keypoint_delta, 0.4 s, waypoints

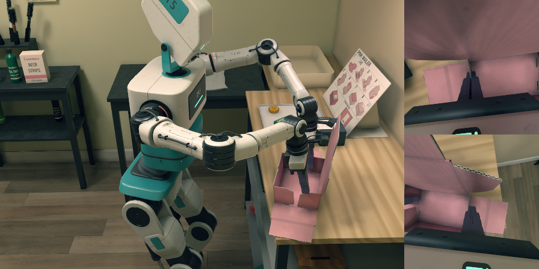R 328 929 1152, 24 97 2, -29 9 -95, 0. L 401 992 1379, 14 99 -5, -29 0 -96, 2. Base. Camera 1031, -1 52 85, 100 3 0

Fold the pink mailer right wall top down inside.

R463491420496501518476503475 L501511500498500506496500497 B500500500
